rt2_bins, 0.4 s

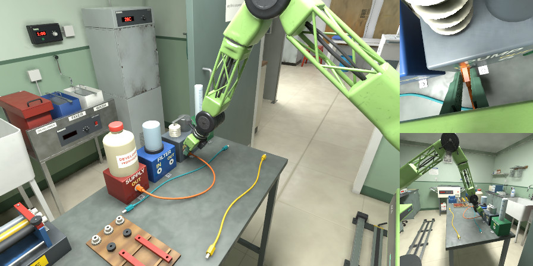R 928 -27 42, 52 -1 -85, 0 -100 1, 17. Base. Camera 343 695 662, 50 -71 -49, -82 -57 -2

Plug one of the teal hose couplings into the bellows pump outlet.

0 127 128 130 128 128 128 170 128 128 128
